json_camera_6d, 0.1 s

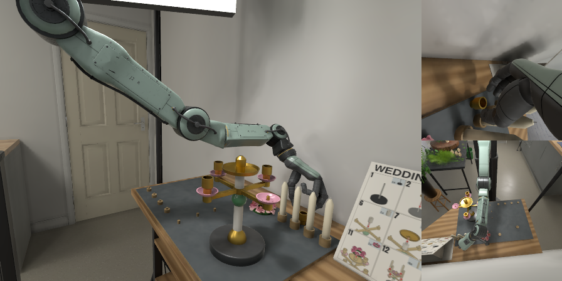R 327 221 765, -15 98 -15, 93 9 -37, 42, tips 19 26 148, 31 87 150, 8 87 150, -13 48 79. Base. Camera 1277, 3 -98 -18
{"arm": {"position": [0.327, 0.221, 0.765], "rotation": [0.347, 0.193, 0.918, 0.925, 0.091, -0.368], "gripper": 0.042, "thumb": [0.019, 0.026, 0.148], "index": [0.031, 0.087, 0.150], "middle": [0.008, 0.087, 0.150], "ring": [-0.013, 0.048, 0.079]}, "base": [0.000, 0.000, 0.000]}

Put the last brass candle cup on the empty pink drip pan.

{"arm": {"position": [0.326, 0.240, 0.766], "rotation": [0.345, 0.192, 0.919, 0.926, 0.091, -0.366], "gripper": 0.042, "thumb": [0.019, 0.025, 0.148], "index": [0.031, 0.087, 0.149], "middle": [0.008, 0.087, 0.149], "ring": [-0.013, 0.048, 0.079]}, "base": [0.000, 0.000, 0.000]}
